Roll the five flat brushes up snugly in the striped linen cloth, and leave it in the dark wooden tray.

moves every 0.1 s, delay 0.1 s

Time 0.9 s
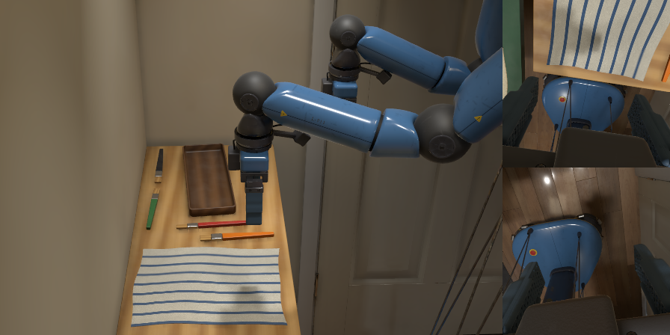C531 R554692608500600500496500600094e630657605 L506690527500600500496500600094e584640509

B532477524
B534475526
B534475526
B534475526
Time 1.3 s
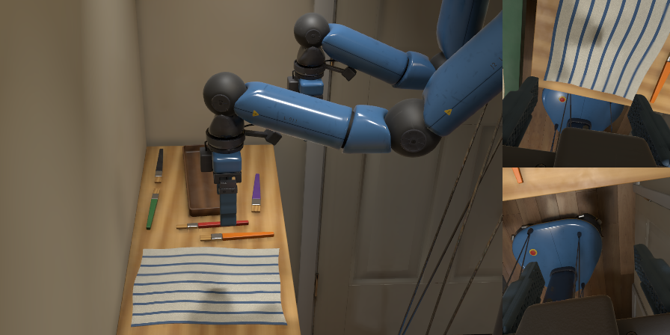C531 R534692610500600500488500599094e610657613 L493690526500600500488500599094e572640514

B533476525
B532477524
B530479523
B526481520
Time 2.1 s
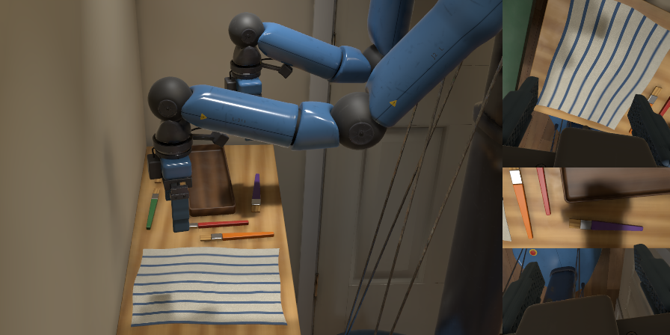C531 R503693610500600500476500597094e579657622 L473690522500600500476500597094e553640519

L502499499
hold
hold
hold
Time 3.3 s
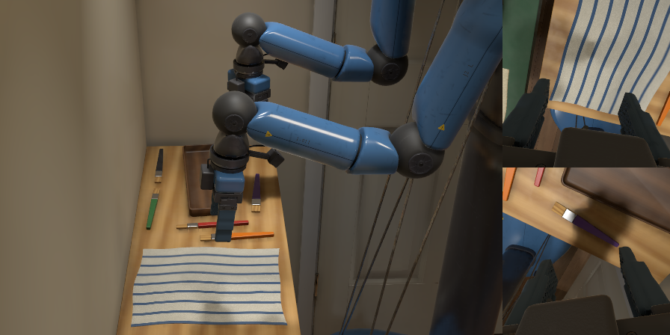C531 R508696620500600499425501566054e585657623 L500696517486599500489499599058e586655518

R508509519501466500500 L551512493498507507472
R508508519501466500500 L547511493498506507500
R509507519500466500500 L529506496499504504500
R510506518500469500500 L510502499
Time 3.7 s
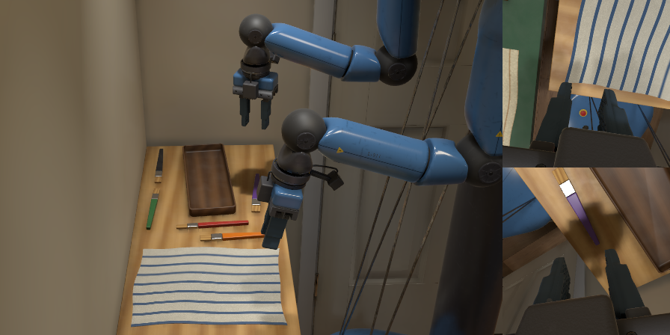C531 R512700628501600499402501520038e589657622 L519700514476597499497500600030e611657518

R506504511500481500500
hold
R499500500501499500500 L499500500
hold
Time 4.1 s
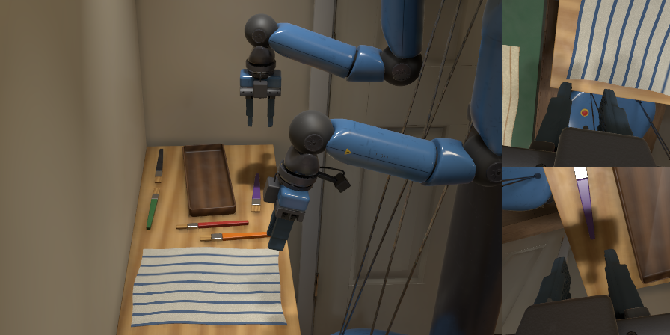C531 R513701631501600500400501503038e591657621 L519700514476597499498500600030e611657518

L501500500
R501504500e500504500 L501504500e500504500
R500511500e500512500 L500511500e500512500
R500518500e500518500 L500518500e501518500
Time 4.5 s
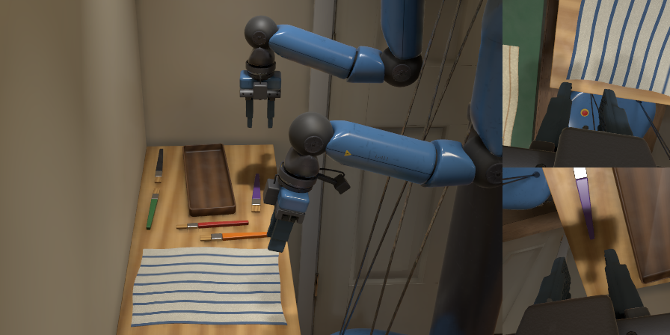C531 R514703631500600500400500503038e591659621 L519703514476597499498500600030e611660518

R499524500e501520500 L499524500e501520500
R499525500e501520500 L499525500e501520500
R500521500e501520500 L500521500e501520500
R501519500e501520500 L501519500e501520500
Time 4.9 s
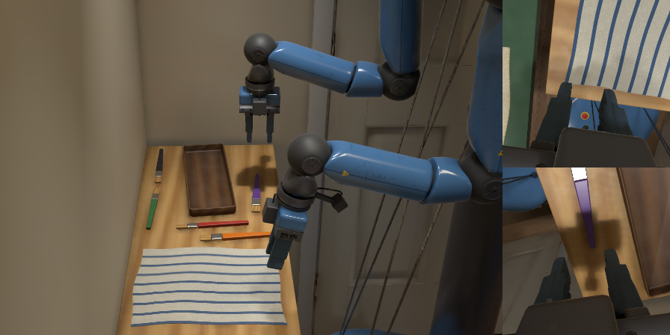C531 R513714631501600500400501503038e591668621 L519713514476597499498500600030e612669518

R501519500e501520500 L501519500e501520500
R500519500e500520500 L500519500e500520500
R499519500e500520500 L499519500e500520500
R499517500e500520500 L499517500e500520500
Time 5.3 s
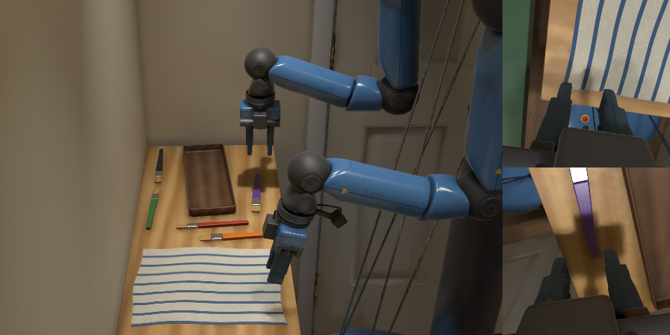C531 R513723631500600500400500503038e591677621 L519722514476597499498500600030e612678518

R500512500e499519500 L500512500e500519500
hold
hold
hold
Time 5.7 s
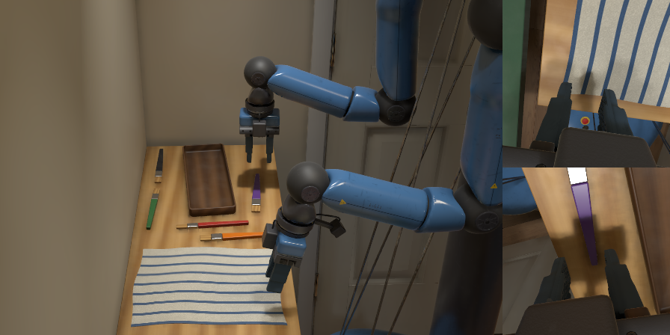C531 R513725631500600500400500503038e591682621 L519725514476597499498500600030e611682518

hold
hold
R498513488500500500496 L500515500
R497526478 L500530500
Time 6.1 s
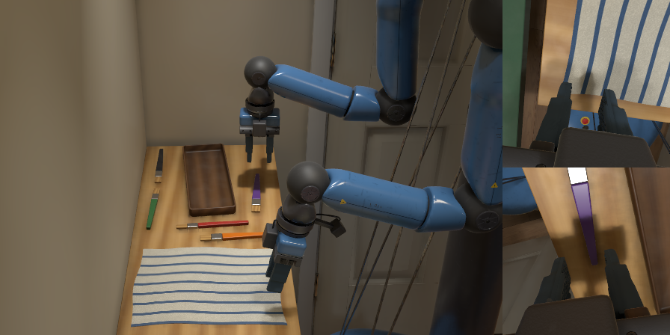C531 R513728629501600500400500503038e591682622 L519728514476597499498500600030e612682518

R497532478 L501534500500501501500
R498532483499500501500 L501532499
R499525491 L501524499
R500517498 L500515500
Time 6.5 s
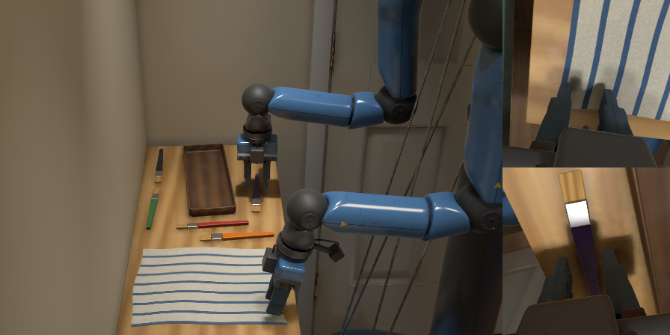C531 R512741622500600500400500503034e592682623 L519741514476597499498500600030e613682518

R499510500 L500509501
R500506500 L500505500
L500502500
hold
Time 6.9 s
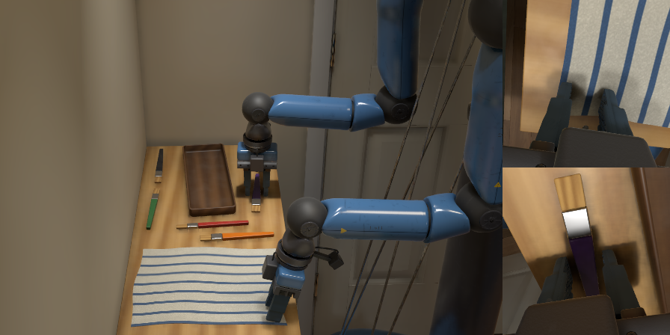C531 R512744622500600499400500503034e592682623 L519744514475597499498500600030e613682518

hold
R499500500500500500466
hold
hold
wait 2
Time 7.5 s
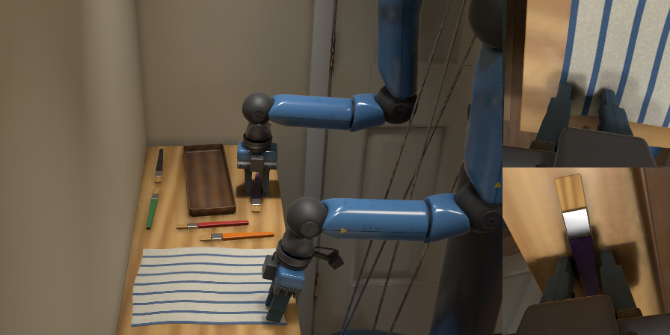C531 R512744622500600499400500503019e592682623 L519744514476597499498500600030e613682518

hold
hold
hold
R500481499
R498464496
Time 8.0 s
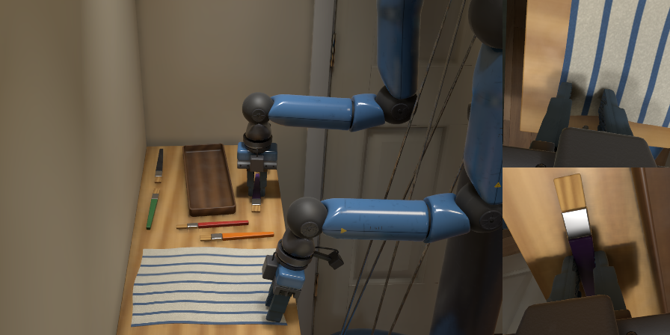C531 R512741622499600499400500503019e592682623 L519744514476597499498500600030e613682518

R492468481
R485479464
R481490453500499499500
R479497447
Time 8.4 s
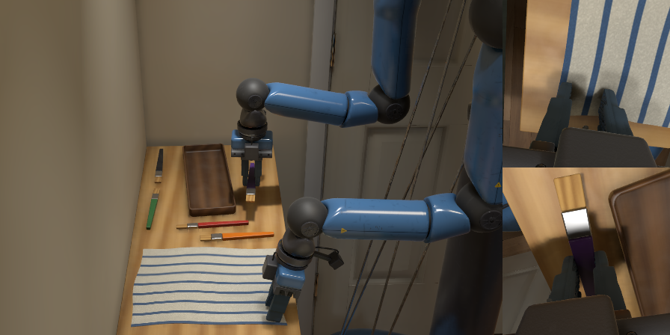C531 R506731608500600500400500502019e584682623 L519744514475597499498500600030e613682518

R478500446500499500500
R478500446
R478500446499499500500
R478500446
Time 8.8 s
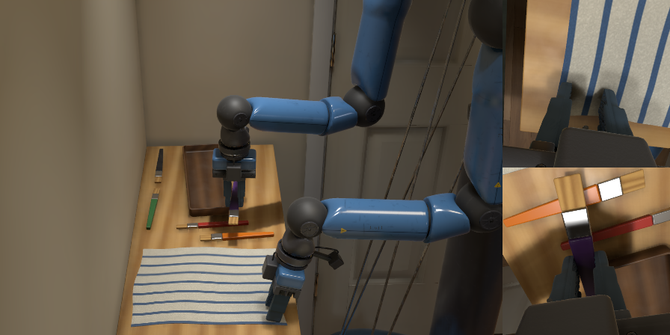C531 R496731584500600501400500501019e568682617 L519744514476597499498500600030e613682518

R478500446499499500500
R478500446
R477500446
R477500446499499500500
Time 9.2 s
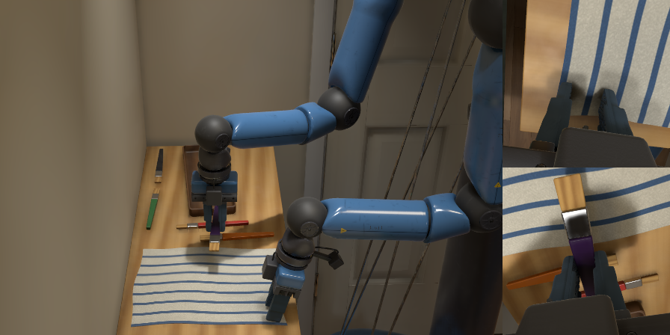C531 R486731560500600500400500500019e553676604 L519744514476597499498500600030e613682518

R478500447
R479502449
R483513459500499501500
R488524471
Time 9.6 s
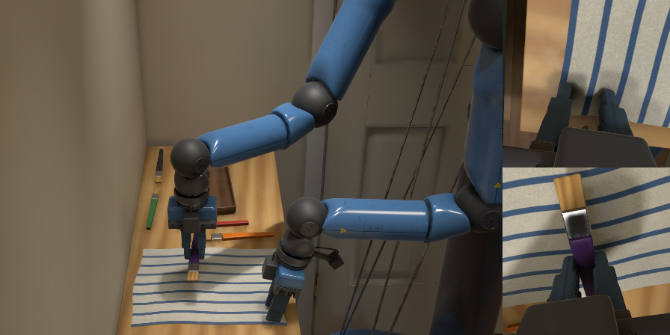C531 R478733539500600501400500498019e539665589 L519744514476597499498500600030e613682518

R494526485
R497522496499500500500
R499515501
R500507501500500500510
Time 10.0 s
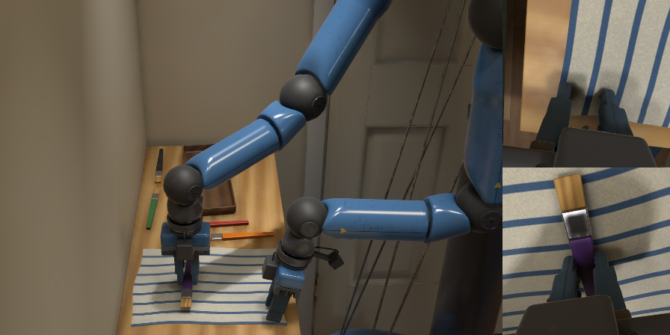C531 R476743535500600500400500498019e534660584 L519744514476597499498500600030e613682518

R499503500500500500506
hold
hold
hold
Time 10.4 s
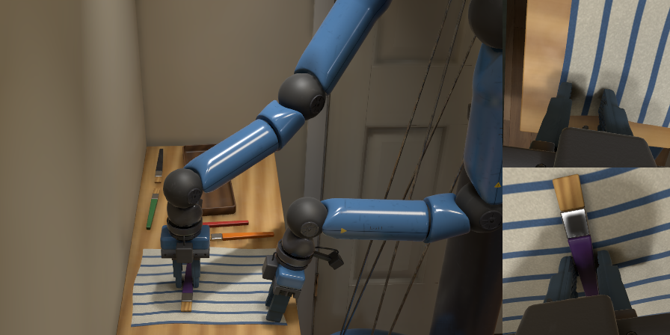C531 R476743535500600500400500498025e534660584 L519744514476597499498500600030e613682518

hold
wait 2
R501481500500501500512
R502464503500503500500
R510469513500513500500
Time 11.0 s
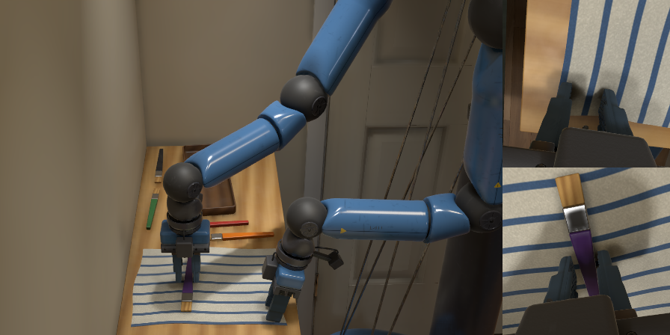C531 R476735536500600500400500500025e537663586 L519744514476597500498500600030e613682518

R518482524500525500500
R522491529500531500500
R523496530500532500500
R523499530500533499500
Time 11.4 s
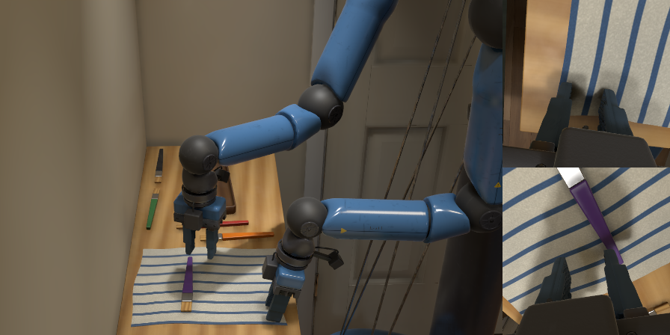C531 R485730547499600499409499542037e548673597 L519744514476597499498500600030e613682518

R523500530500533499500
R523500530500532499500
R523500530501532500500
R522499530501533500500
